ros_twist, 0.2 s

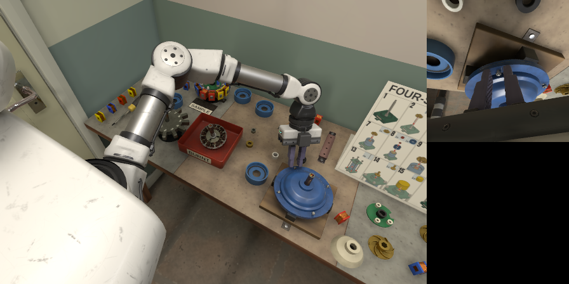R 694 -257 876, -34 -24 -91, 59 -81 -1, 18. Base. Camera 199 -266 1499, 54 34 -77, 53 -85 -1

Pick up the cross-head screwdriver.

twist: {linear: {x: 0.014, y: 0.018, z: 0.152}, angular: {x: 0.53, y: -0.70, z: 0.06}}
gripper: {position: 0.018}
cmd_vel: {linear: {x: 0.000, y: 0.000}, angular: {z: 0.00}}
